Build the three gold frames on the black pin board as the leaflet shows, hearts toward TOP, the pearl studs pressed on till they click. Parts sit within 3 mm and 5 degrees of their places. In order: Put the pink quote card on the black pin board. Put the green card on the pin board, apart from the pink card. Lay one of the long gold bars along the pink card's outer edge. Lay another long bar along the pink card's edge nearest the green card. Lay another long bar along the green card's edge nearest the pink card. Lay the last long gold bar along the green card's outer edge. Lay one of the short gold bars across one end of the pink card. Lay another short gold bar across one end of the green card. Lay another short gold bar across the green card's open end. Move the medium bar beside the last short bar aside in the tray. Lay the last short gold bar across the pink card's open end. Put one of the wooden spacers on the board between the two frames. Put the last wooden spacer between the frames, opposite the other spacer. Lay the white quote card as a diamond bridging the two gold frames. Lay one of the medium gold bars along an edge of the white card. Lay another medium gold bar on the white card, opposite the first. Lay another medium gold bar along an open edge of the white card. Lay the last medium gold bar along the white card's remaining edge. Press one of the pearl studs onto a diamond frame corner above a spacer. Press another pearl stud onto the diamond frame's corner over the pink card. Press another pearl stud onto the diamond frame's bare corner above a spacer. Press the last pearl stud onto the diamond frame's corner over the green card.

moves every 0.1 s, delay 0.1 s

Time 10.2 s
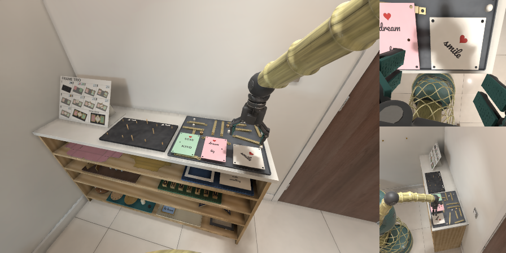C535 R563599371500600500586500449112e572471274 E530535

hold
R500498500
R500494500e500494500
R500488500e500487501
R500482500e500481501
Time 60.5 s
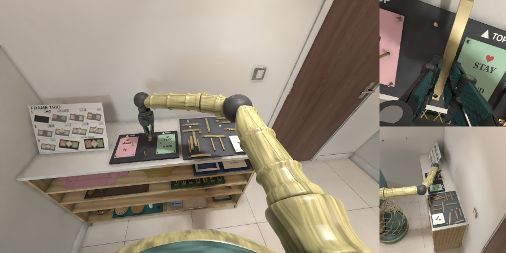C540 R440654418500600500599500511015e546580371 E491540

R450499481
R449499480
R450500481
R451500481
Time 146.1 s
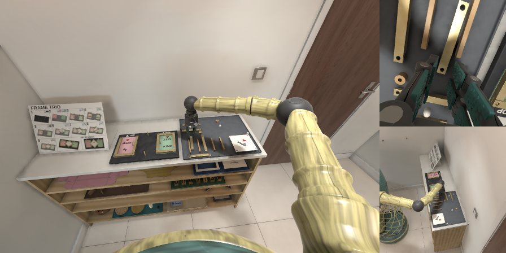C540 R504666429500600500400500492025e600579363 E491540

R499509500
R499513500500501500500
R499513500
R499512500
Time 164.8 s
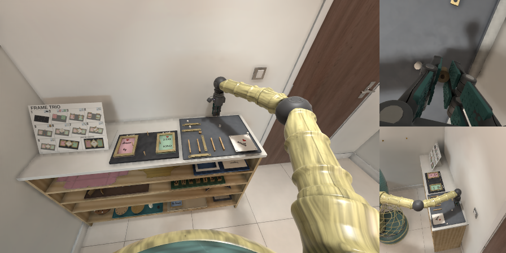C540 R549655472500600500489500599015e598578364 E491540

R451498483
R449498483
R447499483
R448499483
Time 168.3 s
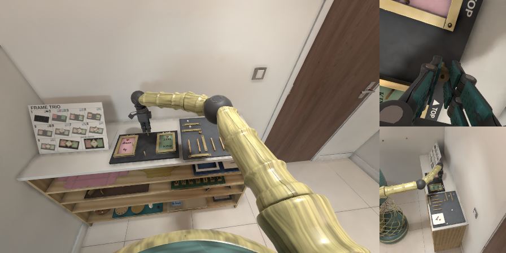C540 R430660433500600501489499599015e529579369 E491540

R499501500
R499502500
R499503500
R500504500
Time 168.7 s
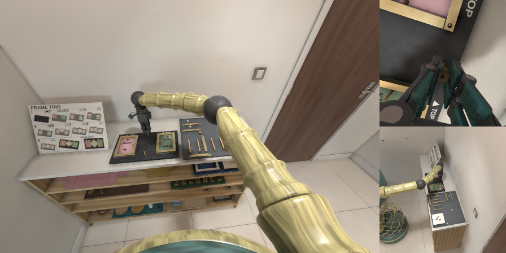C540 R430661433500600501489499599015e528580369 E491540

R500506499
R500507500
R500509500
R500512500
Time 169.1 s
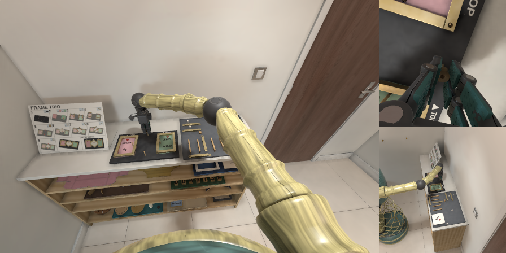C540 R430663434500600501489499599015e528581369 E491540

R500513499
R500513499
R500512500
R499509500
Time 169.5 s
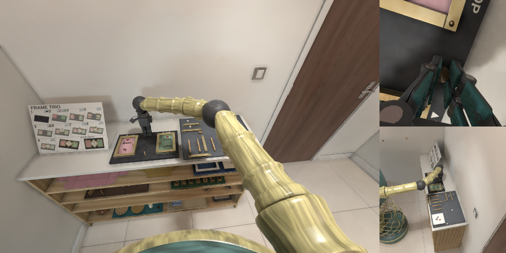C540 R430669433500600501489499599015e527584369 E491540

R499504500
R500501500
hold
hold
R500501500500500499514
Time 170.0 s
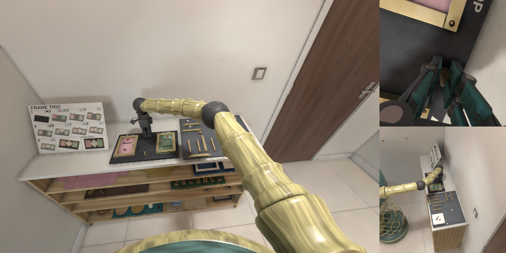C540 R429671434500600501489499599015e527586368 E491540

hold
hold
hold
R500496500
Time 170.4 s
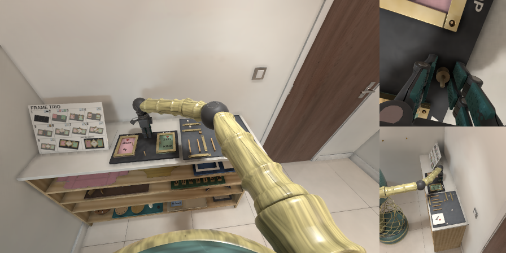C540 R430671433501600501489499599029e526586368 E491540

R500490499
R500480499
R500468500e507486501
R503465500500498500500
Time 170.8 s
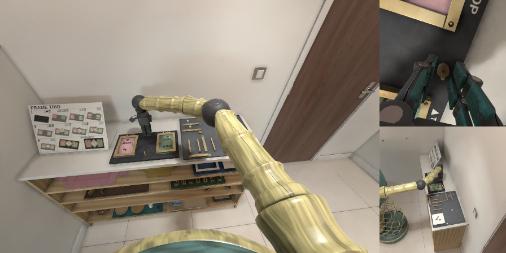C540 R430667433501600501489499599029e527583369 E491540

R509470500500495500500
R518479502500492500497
R525490502499488500500
R530497503499484500500
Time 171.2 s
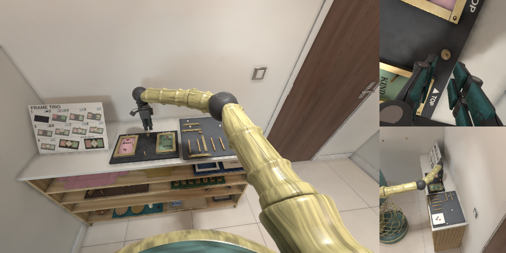C540 R435653434500600501479499598026e533576370 E491540

R533500503500483500500
R536501503500482500500
R538501503499482500500
R538502503499482500500
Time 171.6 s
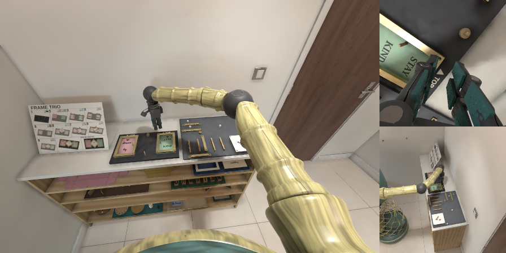C540 R448653435500600502458499591026e548575372 E491540

R538503503499482500500
R537502503500482500500
R537502503500482500500
R537502503499482500500
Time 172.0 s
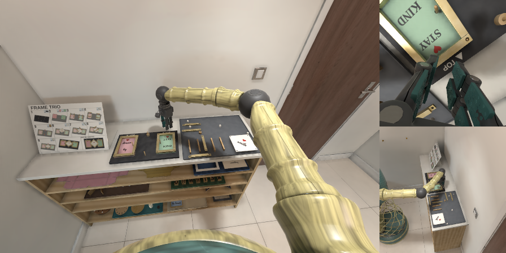C540 R467654436500600501432499573026e563574371 E491540

R537502503499482500500
R536502503500482500500e532504495
R537502503500482500500
R537502503500482499500
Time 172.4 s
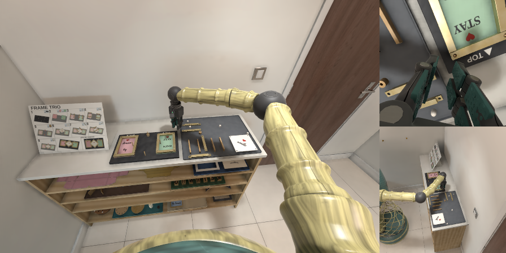C540 R483656437499600501414499551026e578575370 E491540

R536501503500482499500
R536501503499482500500
R537502503499482500500
R537502503500482500500
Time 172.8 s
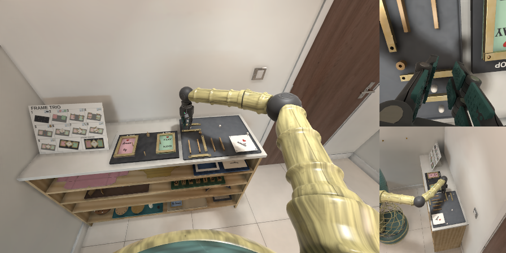C540 R500657439500600500403500526026e590575367 E491540

R537502503500482500500
R535502503500483500500
R530504502500484500500e521505492
R524509502500488500500
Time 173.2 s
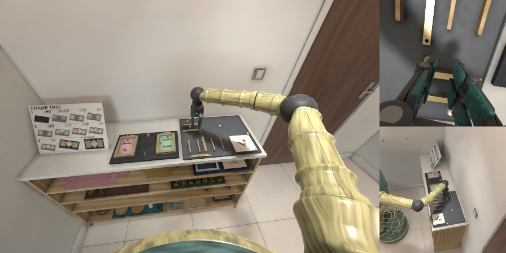C540 R513658440499600500400499502026e602575363 E491540

R515516501500493500500
R507518501500496499500
R501517499
R499511499500500500500
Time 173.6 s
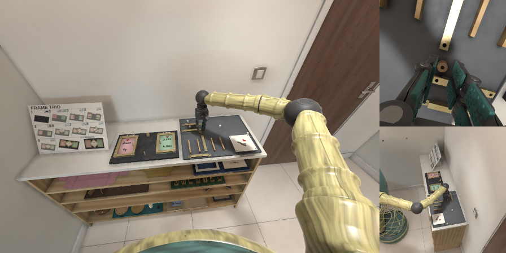C540 R521664440500600500401500488026e606578361 E491540

hold
hold
hold
hold
R498500500
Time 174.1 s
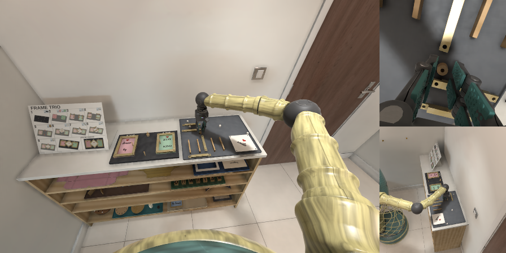C540 R521666440500600500401500489026e606580361 E491540

hold
R499504500
R501508500
R501512500
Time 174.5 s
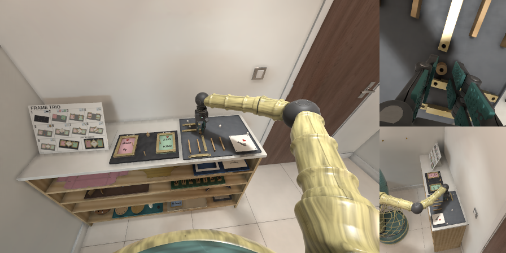C540 R521667440500600500401500489026e606580361 E491540

R500513500
R500512500
R500509500
R500505499
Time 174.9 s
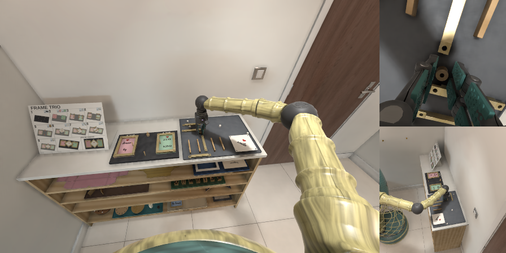C540 R521672441500600500401500488026e605582361 E491540

hold
hold
R500500500500500500474
hold
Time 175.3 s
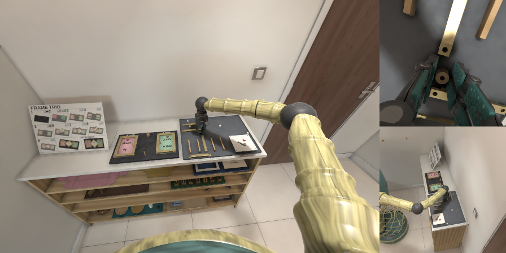C540 R521674440500600500401500489026e605583361 E491540

hold
R499499500
R499498500
R499493500
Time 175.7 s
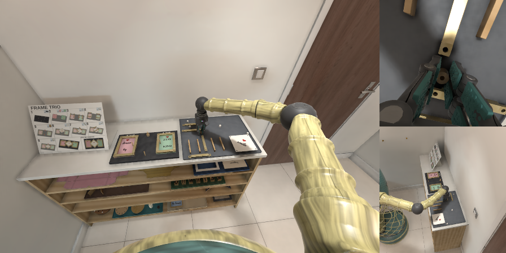C540 R521674441500600500401500488017e605583361 E491540

R500485499
R500473499
R498464498500499500500e504486499
R493464496500495499500e501488500
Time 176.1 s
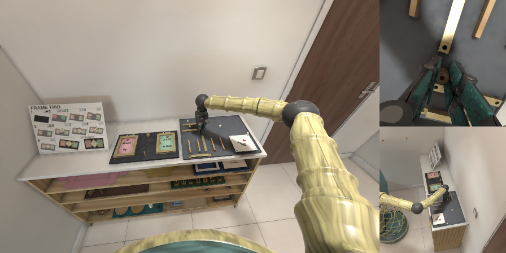C540 R521668440499600500401500489017e606580361 E491540

R487473493499491499500
R481482489499488500500
R476490486500484500500
R474495484500482500500
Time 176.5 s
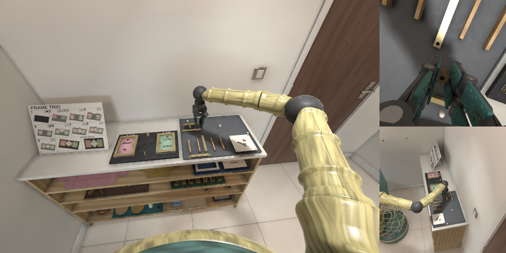C540 R517656438500600500402500479017e605575361 E491540

R473498484500482500500
R472500484500482500500
R472500484500481500500
R473499484500481501500
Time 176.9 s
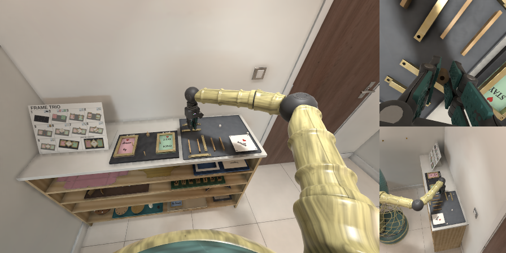C540 R504654431500600500413500451017e600574363 E491540

R473499484499482501500
R473499484499482500500
R473500484500481500500
R473499483500481500500
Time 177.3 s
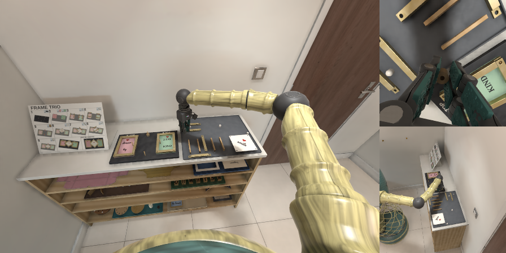C540 R492654424500600500430500428017e594573366 E491540

R473499484500482500500e485502504
R473499484500482500500e485505504
R473500484500481500500e484502504
R472499484500481501500e483498504
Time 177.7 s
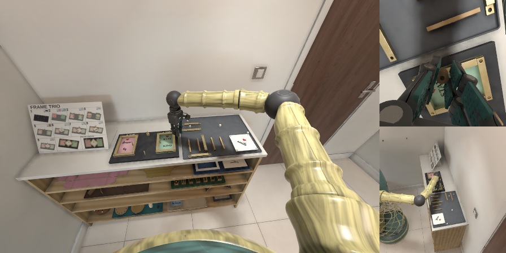C540 R481653417500600500454500411017e587573368 E491540

R473500483500482500500e482502504
R473499484500482500500e481502504
R474500484500481500500
R473499484500481500500
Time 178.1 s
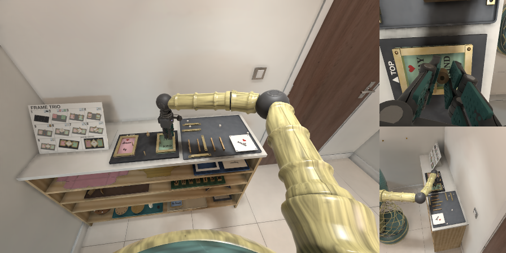C540 R469653410500600500481500402017e579574369 E491540

R473499484500482500500
R472499484500482501500
R473500484500481501500
R474500483500481500500
